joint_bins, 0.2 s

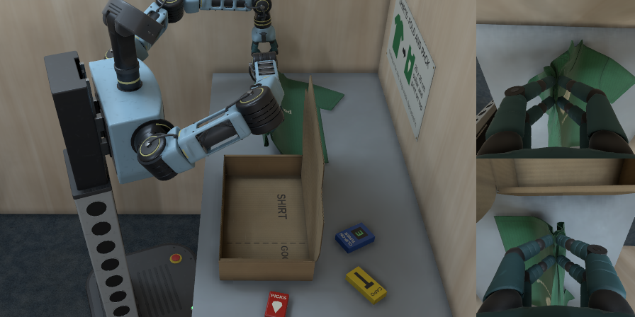R joints 120 19 -111 98 -67 77 92, 450 -30 130, 7 -2 -100, -93 35 -7, 0, tips 19 -9 129, 19 7 128, -19 9 129, -19 -8 129. L joints 116 43 -122 66 -67 81 -4, 588 337 130, 7 -3 -100, 93 -35 8, 1, tips 19 9 129, 19 -8 129, -19 -8 129, -19 9 129. Torso joints 595. Base. Camera -111 -1324 1222, 25 71 -66, 94 -34 -1

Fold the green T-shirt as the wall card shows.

132 129 130 132 129 131 131 0 128 128 128 128 128 128 128 128 128 128 128 128 133 132 129 134 127 129 131 0 128 128 128 128 128 128 128 128 128 128 128 128 128 128 128 128
